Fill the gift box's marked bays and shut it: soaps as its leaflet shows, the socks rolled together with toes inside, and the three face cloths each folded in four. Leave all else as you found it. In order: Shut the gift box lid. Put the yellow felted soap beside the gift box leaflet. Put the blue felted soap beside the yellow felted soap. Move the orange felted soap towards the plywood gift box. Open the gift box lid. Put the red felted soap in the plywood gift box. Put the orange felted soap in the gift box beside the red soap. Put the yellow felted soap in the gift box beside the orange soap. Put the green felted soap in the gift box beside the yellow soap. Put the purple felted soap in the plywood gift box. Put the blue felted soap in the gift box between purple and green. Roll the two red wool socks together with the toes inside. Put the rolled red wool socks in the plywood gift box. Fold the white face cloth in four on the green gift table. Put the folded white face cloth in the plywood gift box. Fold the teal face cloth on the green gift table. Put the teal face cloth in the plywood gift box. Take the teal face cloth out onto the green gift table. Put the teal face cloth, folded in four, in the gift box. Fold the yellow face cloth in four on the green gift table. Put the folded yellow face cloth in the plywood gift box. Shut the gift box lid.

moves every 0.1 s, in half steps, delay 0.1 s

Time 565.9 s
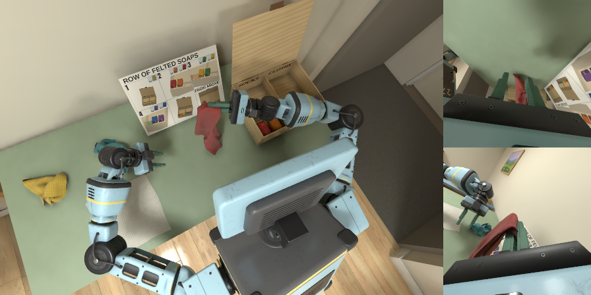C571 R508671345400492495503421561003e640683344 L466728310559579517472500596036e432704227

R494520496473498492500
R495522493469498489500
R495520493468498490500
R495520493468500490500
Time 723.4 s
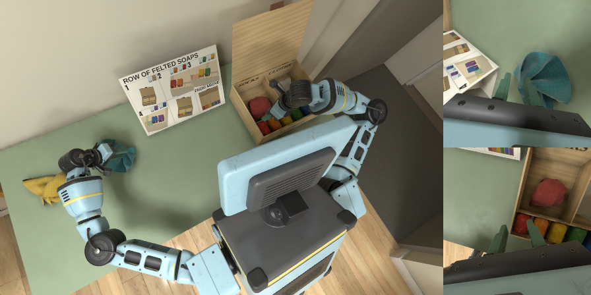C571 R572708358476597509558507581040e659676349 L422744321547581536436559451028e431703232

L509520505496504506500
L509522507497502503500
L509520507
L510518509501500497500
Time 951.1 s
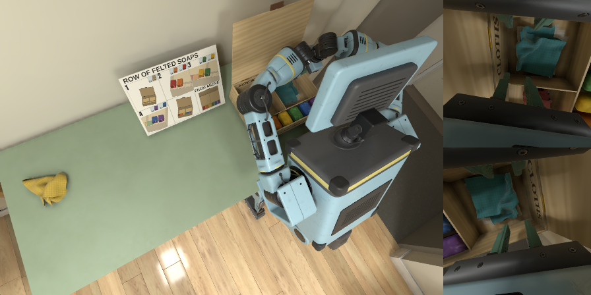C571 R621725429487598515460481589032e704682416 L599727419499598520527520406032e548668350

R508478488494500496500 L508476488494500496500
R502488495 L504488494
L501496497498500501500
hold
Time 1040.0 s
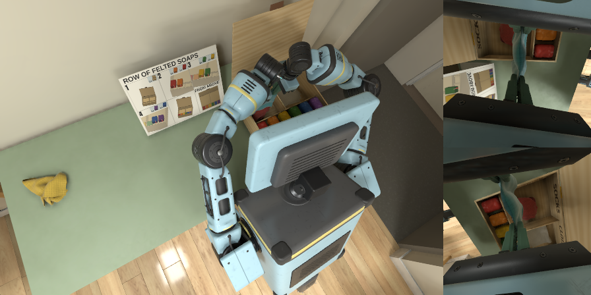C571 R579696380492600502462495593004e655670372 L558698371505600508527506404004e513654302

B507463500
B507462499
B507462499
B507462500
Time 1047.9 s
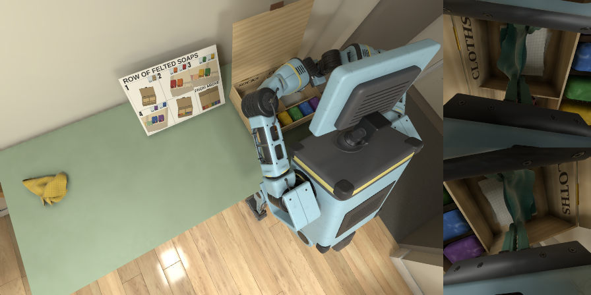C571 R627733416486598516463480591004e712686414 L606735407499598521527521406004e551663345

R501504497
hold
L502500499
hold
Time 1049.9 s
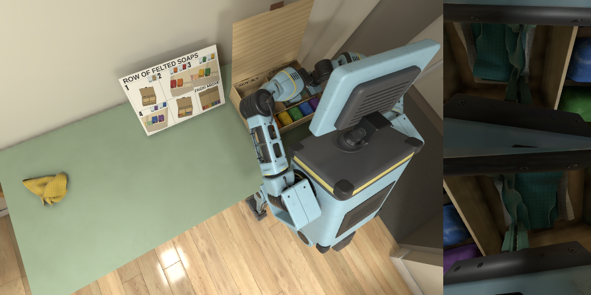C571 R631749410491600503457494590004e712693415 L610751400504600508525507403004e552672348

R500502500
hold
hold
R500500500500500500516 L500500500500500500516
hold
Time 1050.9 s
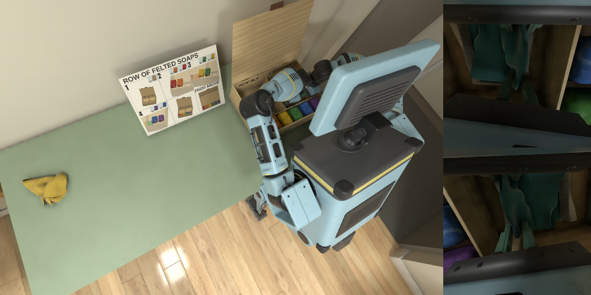C571 R631751410491600502456495590020e712694415 L610753400504600508524506403020e552673348

R503500497 L502498495
R505498491 L505500491
R506498489 L506500489
R505498487 L506498489
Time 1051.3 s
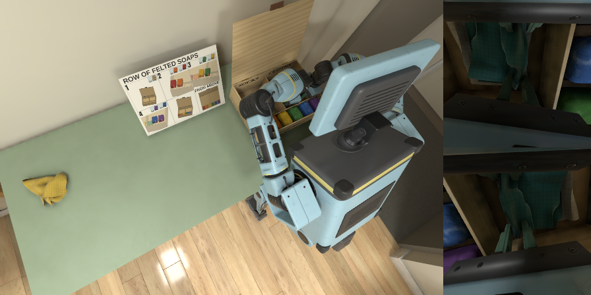C571 R631751409491600502456495590020e713694415 L611752398504600508524506403020e551672348

R505496487 L506496489500502500500
R506496489 L506496489
R506496493 L505496491500502500500
R503492497 L503492497
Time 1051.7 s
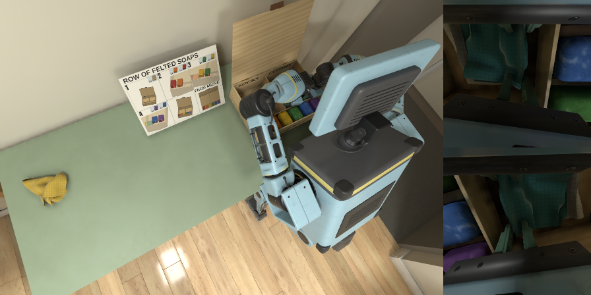C571 R633750406491600502456494590020e714694414 L612752396504600508523506403020e551671348

R500480500 L500480500
R500468500 L500468500
R500458500 L500458500
R497452503 L499450503
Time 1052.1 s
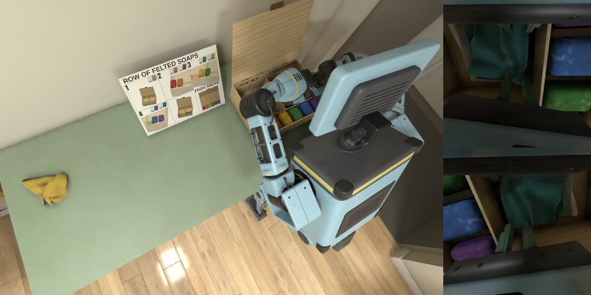C571 R633746406491600502456494590020e714692414 L612747395504600508523506403020e551669347

R496450506 L496450506
R495452509500502500500e494474500 L495452509501502502500
R492454512e493472499 L494454511e503488497
R491456515502502499500 L492454516e501482491
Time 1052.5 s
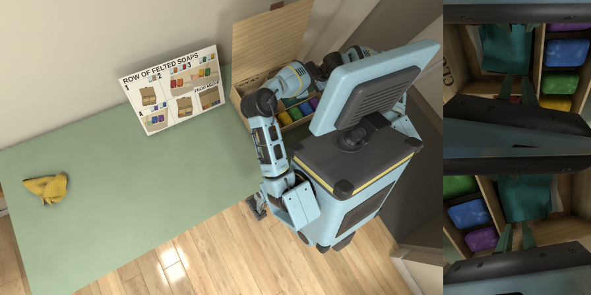C571 R632734408491600502457494590020e714687414 L611735397504600508522507403020e551664345

R489456520 L487456521502500499500
R488458523500502500500 L488458523
R486458523501502502500 L487460525500502500500
R487464521501502502500 L488464523
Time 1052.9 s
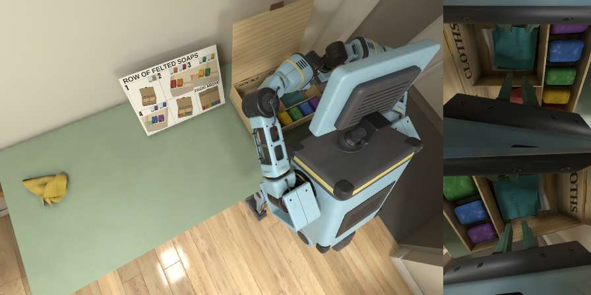C571 R630724412491600503458494591020e711682414 L609726402504600509522508403020e551661344

R490474517 L490474517
R494486511 L496486510
hold
hold
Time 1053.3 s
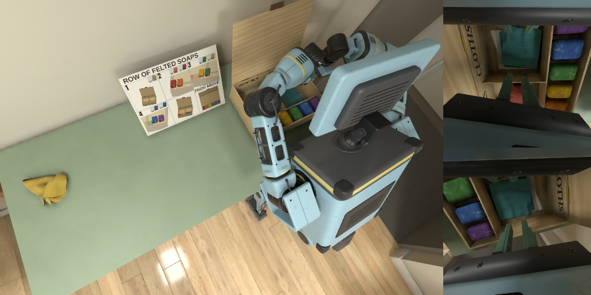C571 R628719415491600503459493591020e709680414 L607721405504600509521508403020e553660344

R500500500 L498500501
hold
B500501500
B499503500
B499507500
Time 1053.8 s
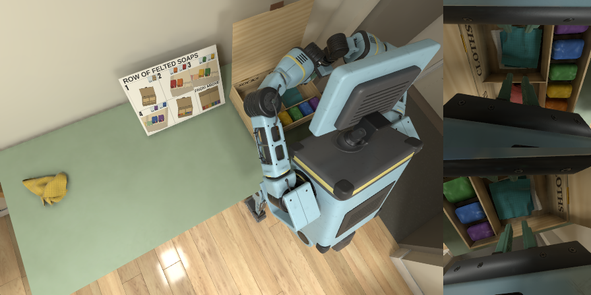C571 R628719415491600503459493591020e708680414 L607721405504600509521508403020e553660344

B498510500
B498513500
B497517500
B497520500
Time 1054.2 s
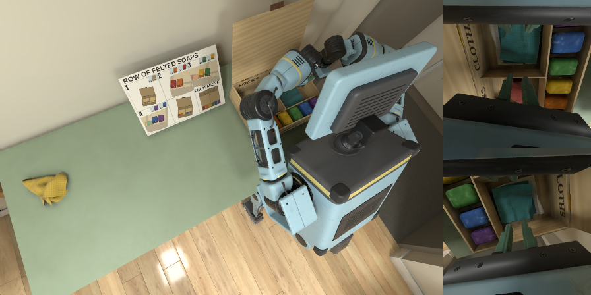C571 R624719412491599503459493591020e705680412 L603721402504600509521508403020e549660341

B496523501
B495525501
B495528500
B495530500
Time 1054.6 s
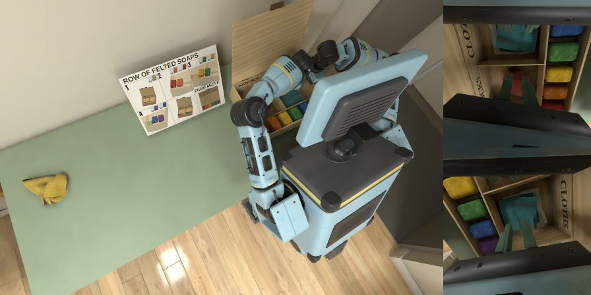C571 R615719405491600503459493591020e697680405 L595721395504600509521508403020e541660335

B495532500
B494534500
B494535501
B494536501
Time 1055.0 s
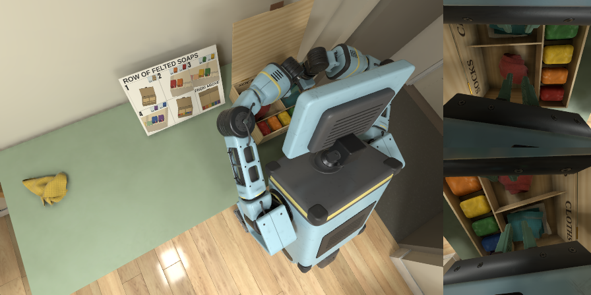C571 R604719396491600503459493591020e686680396 L583721386504600509521508403020e530660326

B493537500
B493538500
B494538501
B494538501
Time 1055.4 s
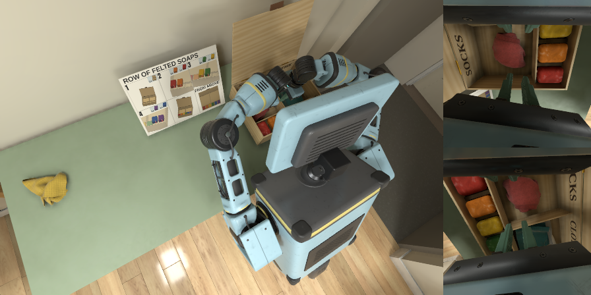C571 R590719385491600503458493591020e673680386 L570721375504600509521508403020e517660315

B493538500
B493537500
B494536500
B494535501
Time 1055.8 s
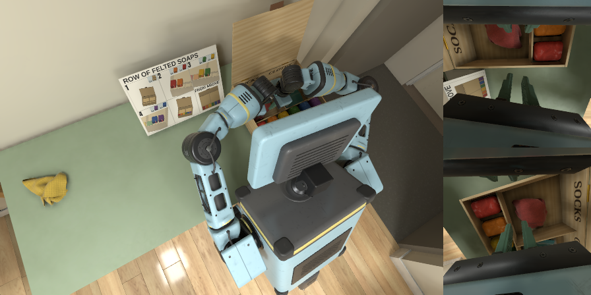C571 R579719375491600503458493591020e659680375 L558721366504600509521508403020e504660304

B494533501
B495531500
B495529500
B495526500
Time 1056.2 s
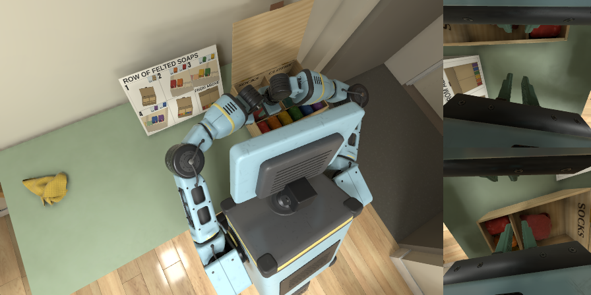C571 R565719365491600503458493591020e647680366 L545721355504600509522508403020e492660294

B496524500
B497521500
B497518501
B497515501
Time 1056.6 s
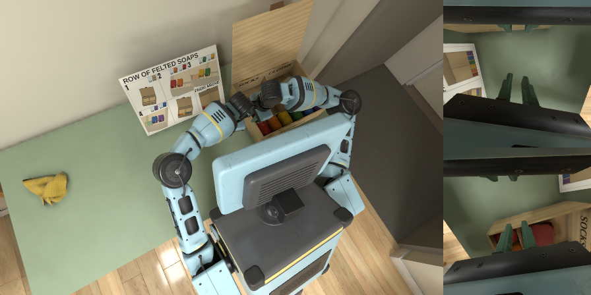C571 R558719359491600503458493591020e639680359 L537721349504600509522508403020e483660287

B498512500
B499508500
B499505500
hold
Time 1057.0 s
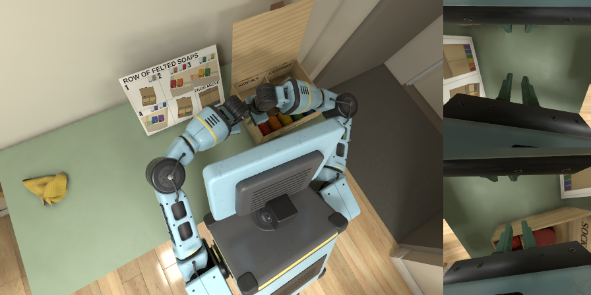C571 R553719355491600503458493590020e634680355 L532721345504600509522508403020e479660284

hold
hold
hold
hold
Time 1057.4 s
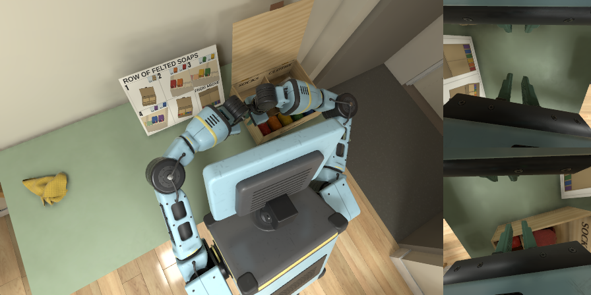C571 R553719355491600503458493591020e634680355 L533721345504600509522508403020e479660283

L497500497500500500504
L477496488499504503500
L453490476500510504500
L432486461498514505500
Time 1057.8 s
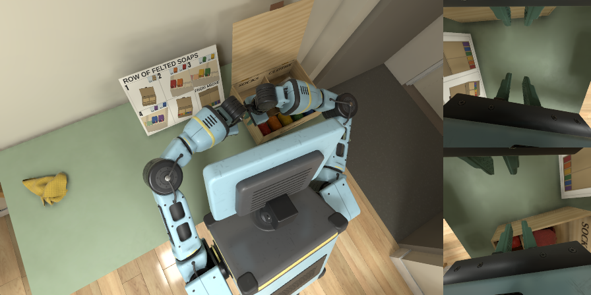C571 R553719355491600503458493591020e634680355 L529720343502600508519508402024e477660282

L417484452497516508500
L412484450498516510500
L412486450497516508500
L412486450497516508500
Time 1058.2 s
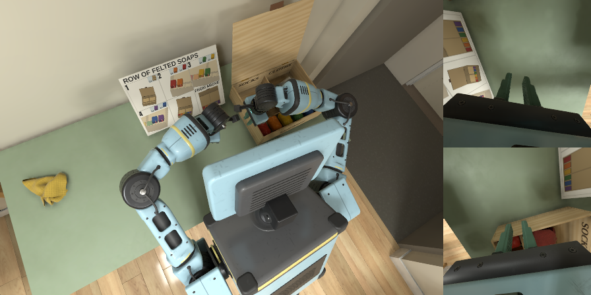C571 R553719355490600503458493590020e634680355 L511717334498600507507507401024e463657273

L412488450497516508500
L412490450498518510500
L412490450498518510500e451498434
L412492450497516508500e454500432
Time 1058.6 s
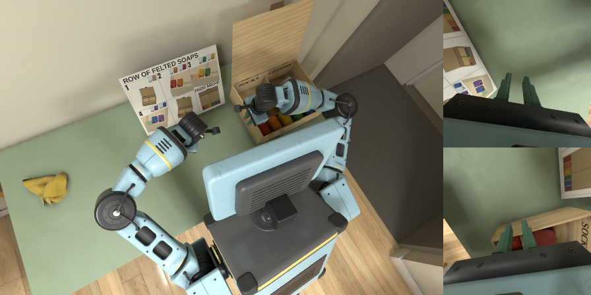C571 R553719355491600503458493590020e634680355 L491714323492599507493506400024e449657260

L412492450497516508500
L411494448497516508500
L411496448498516510500e457526434
L412498450498518510500e458536435
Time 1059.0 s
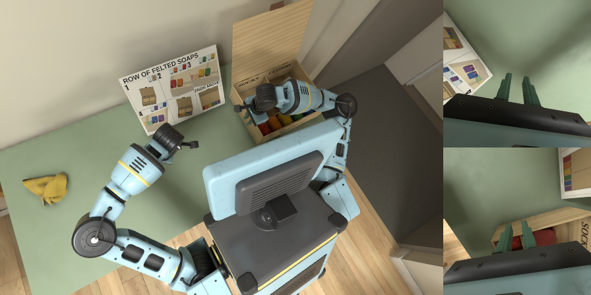C571 R553719355490600503458493590020e634680355 L473713313488599506482504402024e438659244

L410500451498518512500
L410500451501520513500
L412500450505522513500
L412502450506522515500
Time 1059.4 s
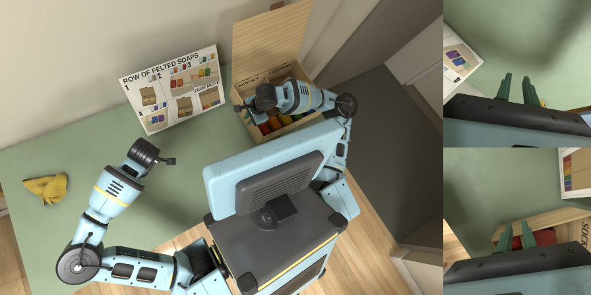C571 R553719355491600503458493591020e634680355 L451713302480598510465502406024e430666229

L411502453506522515500
L413504454506522515500
L413506452506524515500
L413506452506524515500
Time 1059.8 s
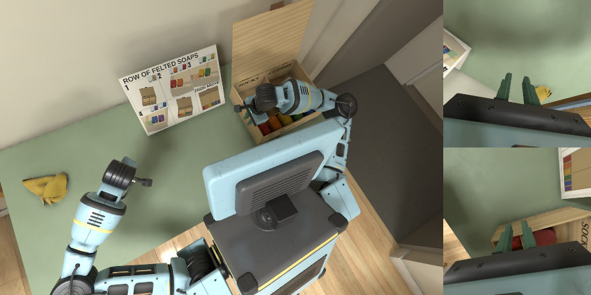C571 R553719355491600503458493591020e634680355 L431713291472594519449503414024e425674210

L413506452506522515500
L413508452506522515500
L413510452506522515500
L413510452506524515500
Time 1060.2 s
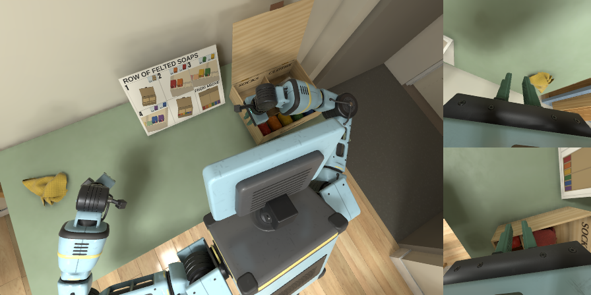C571 R553719355491600503458493590020e634680355 L413715282467590528436501423024e426685192

L413510452507524517500
L415512453508524514500
L416516455510524513500
L416522460511522511500
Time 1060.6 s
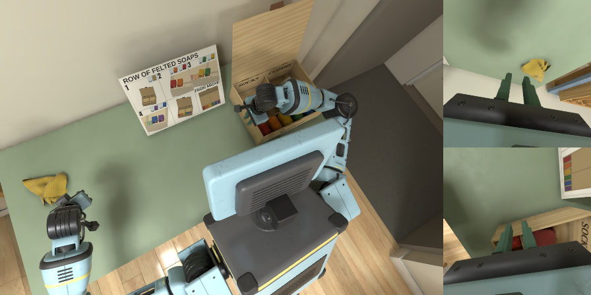C571 R553719355491600503458493591020e634680355 L391717271464584542422498438024e430693178

L419530462512520508500
L421540466513518505500
L421548468513518505500
L426554473513518505500
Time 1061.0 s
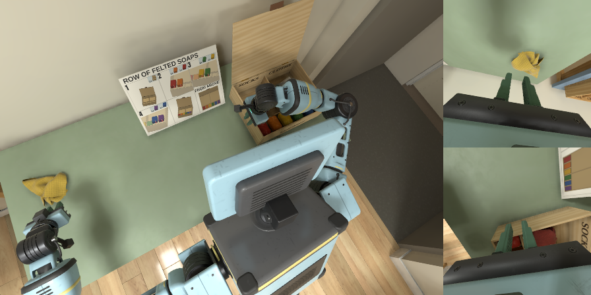C571 R553719355491600503458493591020e634680355 L373725263467577555414499450024e434697171

L429558476513518505500
L432560477513518505500
L435560480511518506500
L447548483509514505500
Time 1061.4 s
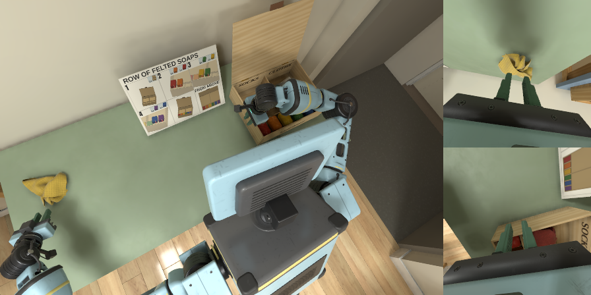C571 R553719355491600503458493591020e634680355 L357738257473570566408501462024e433697173

L463532490506508504500
L482514494503504503500
hold
hold
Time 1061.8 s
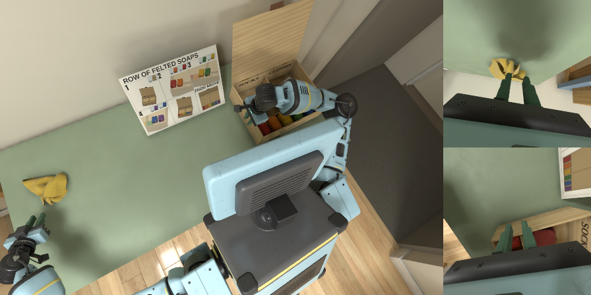C571 R553719355491600503458493590020e634680355 L350744255475567570406500467024e430696179

hold
L493510509
L487520521
L482530529
L480536535
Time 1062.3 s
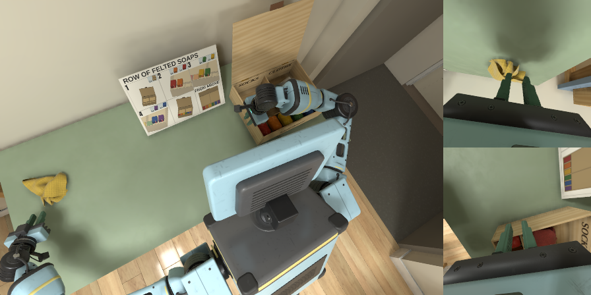C571 R553719355491600503458493591020e634680355 L349746257475567570406500467024e429696182

L480538539
L482536540e480504561
L487528531
L491518521
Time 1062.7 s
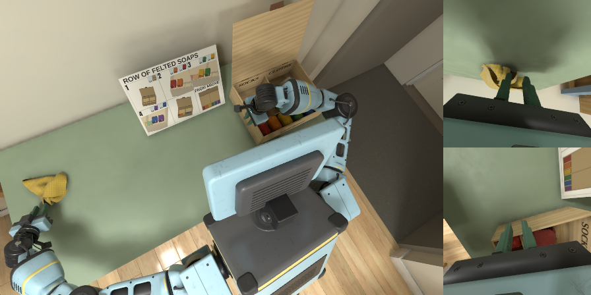C571 R553719355491600503458493590020e634680355 L345755266476567570406500467024e425697194

L497512508500500500500
hold
hold
hold
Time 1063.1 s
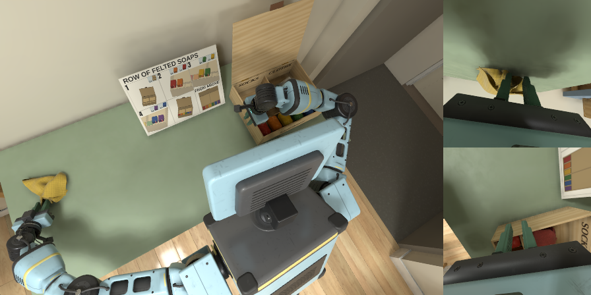C571 R553719355491600503458493590020e634680355 L344757268476567570406500467024e424698199

hold
L500500500
L500500500500500500495
hold
L500500500500500500495
hold
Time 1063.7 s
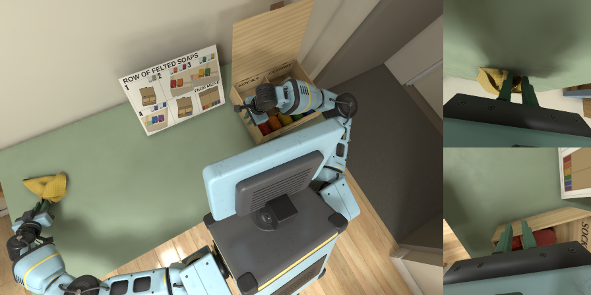C571 R553719355491600503458493590020e634680355 L344757268476567570406500467019e424698198

L500500500500500500495
hold
L500500500500500500497
hold
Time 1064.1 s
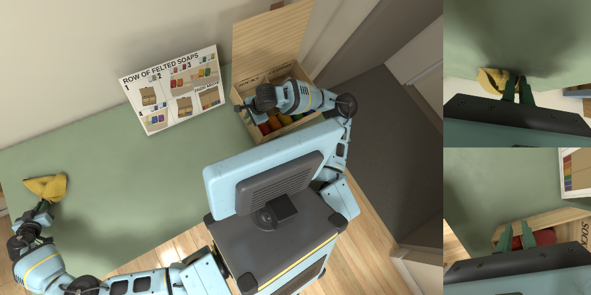C571 R553719355491600503458493591020e634680355 L344757268476567570406500467010e424698198

L500500500500500500497
hold
hold
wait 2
L500500500500500500505
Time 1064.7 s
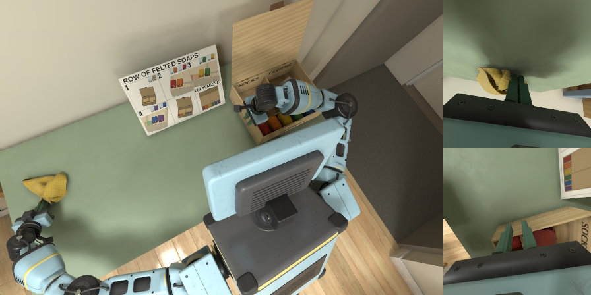C571 R553719355491600503458493591020e634680355 L344757268476567570406500467002e424698198

hold
hold
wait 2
R500500500500500500505 L501478502498500501500
L502452504494500500500
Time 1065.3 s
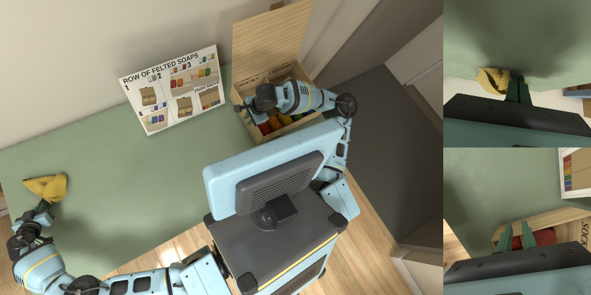C571 R553719355491600503458493591020e634680355 L344757268476567570406500467002e424698198

L504432505489502500500
L505420507486502502500
L508416503484504504500
L510414502483506507500
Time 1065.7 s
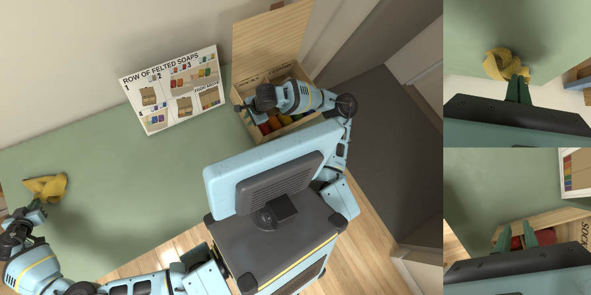C571 R553719355491600503458493591025e634680355 L344746269476571566405497468002e424692196

L512414502484506509500
L515414505482506510500
L519416503482506510500e502488499
L522416506483508511500e500490504
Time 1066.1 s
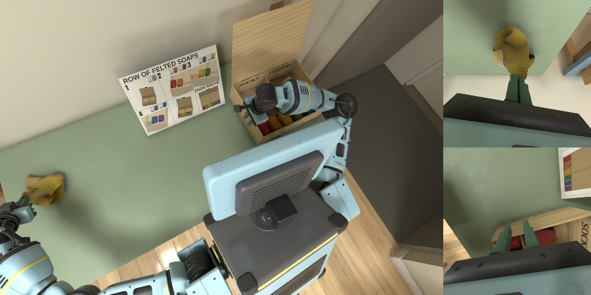C571 R553719355491600503458493591025e634680355 L347724270473578557404487474002e425686195

L521420504483508511500e501480508
L525416507483508511500e498478516
L529418507484510509500e498480520
L532422508483512507500e498478527
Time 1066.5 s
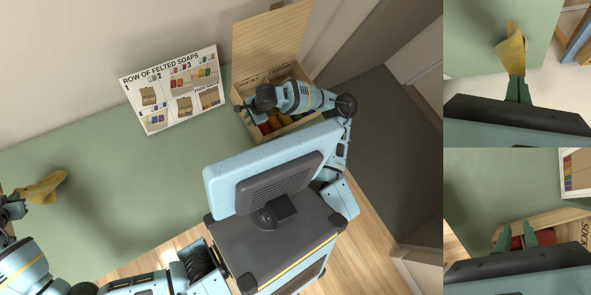C571 R553719355491600503458493591025e634680355 L352705272470582549405475482002e425682197

L537422510484514504500e499478533
L541422511486514504500e502472530
L543424510489514505500e505470522
L549426512489514505500e503470527
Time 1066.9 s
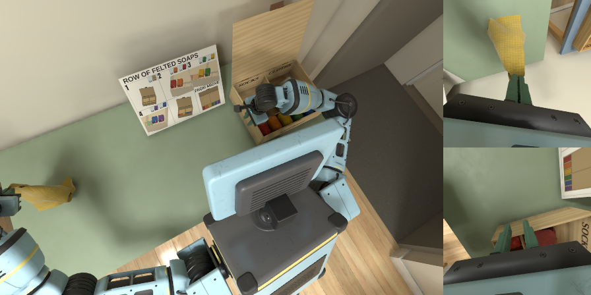C571 R553719355491600503458493591025e634680355 L359690273470585543405470493002e425677203

L551432513486514504500
L555436516486514504500
L562444519486514504500
L570452523486516504500
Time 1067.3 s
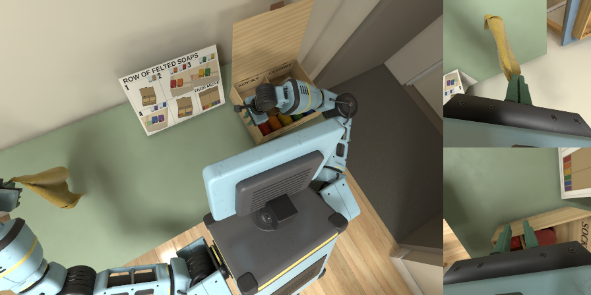C571 R553719355491600503458493591025e634680355 L370674276472588538406467506002e427670208

L577464528490520502500
L579472532492520501500
R496498500497500503500 L579480534494518500500
R494496500495498509500 L580482536496518500500
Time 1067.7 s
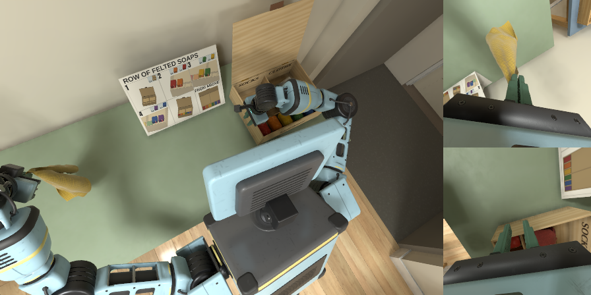C571 R553719355491600503458493591025e634680355 L386664281474590534409466521002e428665212

R492496501492498512500 L582482535496518500500e508482514
R487496501491498515500 L582484535495518498500e510480518
R487494501490498517500 L580486536496518500500e509484520
R487494501490498517500 L581490538496516500500e509482527
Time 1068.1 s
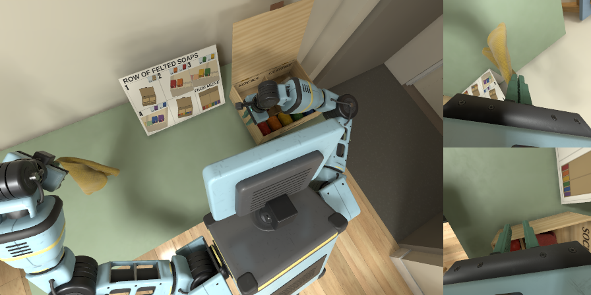C571 R551718355482598498457494590025e636682355 L406660289479592534413467537002e430662216

R487494501489498515500 L581490538496516500500
R487492499489498515500 L581490538496516500500
R487494499489498515500 L580494540496516500500
R487494501490498517500 L580496540496516500500
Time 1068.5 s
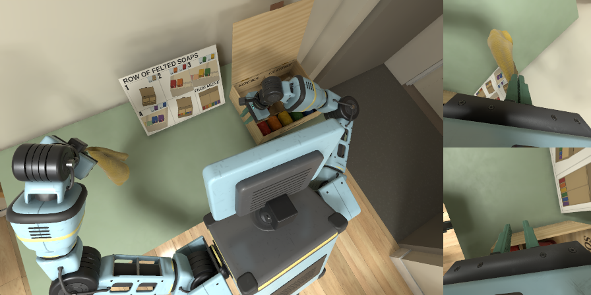C571 R549717355472595490456496590025e639685354 L422657296482593533418467547002e432658222

R487492501490498517500 L580498540496518500500
R489492500489498515500 L581498542496518500500
R489492500491498515500 L579500543497518499500e521480539
R487494501491498515500 L579500543499516498500e522480536
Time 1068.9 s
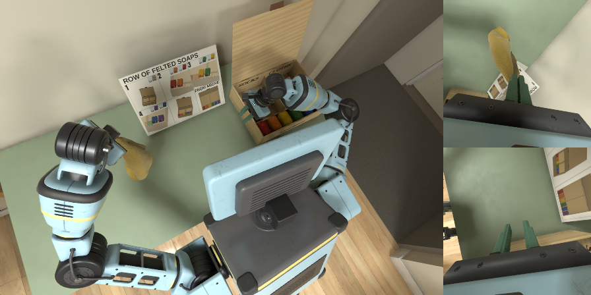C571 R546715355460590483455497589025e641688354 L441657305486594532425469558002e436654231

R487492501490498517500 L581498542499516498500
R487494501490498517500 L581500542499518498500
R489494500489498515500 L579500543499518498500
R488492498489498515500 L579500543497516499500
